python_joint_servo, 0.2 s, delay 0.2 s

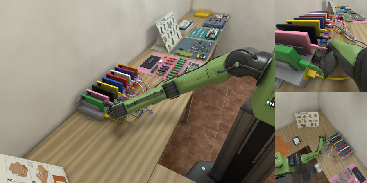R joints 12 46 63 -95 157, 347 -675 18, 22 -54 -81, -95 -30 -6, 0, tips 14 37 105, 18 58 109, 6 45 63, -10 44 56. Torso joints 712. Base. Camera 744 -8 789, -52 -58 -63, -73 68 -2
arm.servo_j([0.203, 0.806, 1.096, -1.651, 2.748])
arm.gripper.move(0.000)
arm.move_thumb(0.014, 0.037, 0.105)
arm.move_index(0.018, 0.058, 0.109)
arm.move_middle(0.006, 0.045, 0.063)
arm.move_ring(-0.010, 0.044, 0.056)
torso.move(0.712)
base.move(0.000, 0.000, 0.000)

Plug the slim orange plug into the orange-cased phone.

arm.servo_j([0.194, 0.806, 1.107, -1.651, 2.754])
arm.move_thumb(0.018, 0.043, 0.103)
arm.move_index(0.020, 0.048, 0.104)
arm.move_ring(-0.010, 0.043, 0.056)
